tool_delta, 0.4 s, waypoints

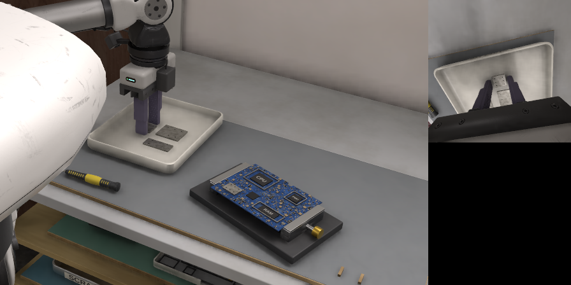R -84 536 943, 0 100 0, 43 0 90, 33. Camera 562, 3 52 85, 100 -7 0

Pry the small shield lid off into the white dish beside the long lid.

R462477461500500507492
